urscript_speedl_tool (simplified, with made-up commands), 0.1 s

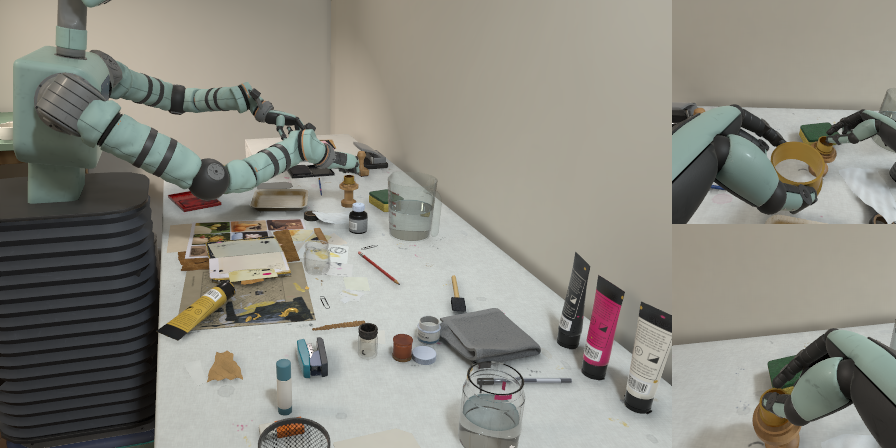R 36 471 1558, 11 64 76, 99 0 -14, 1, tips 13 29 104, 13 50 104, 6 36 62. L -111 402 1628, 37 64 -67, -87 0 -49, 28, tips 14 -12 104, 14 -66 105, 5 -37 53. Base. Camera 575, 0 37 93, 100 0 0

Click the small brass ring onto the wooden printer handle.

right: speedl(in_tool([0.000, 0.000, 0.000, 0.00, 0.00, 0.00]), a=5)
right: rq_move(233)
right: set_thumb([0.000, 0.000, 0.000])
right: set_index([0.000, 0.000, 0.000])
right: set_middle([0.000, 0.000, 0.000])
left: speedl(in_tool([0.000, 0.000, 0.000, 0.00, 0.00, 0.00]), a=5)
left: rq_move(215)
left: set_thumb([0.000, 0.000, 0.000])
left: set_index([0.000, 0.000, 0.000])
left: set_middle([0.000, 0.000, 0.000])
set_base([0.000, 0.000, 0.00])
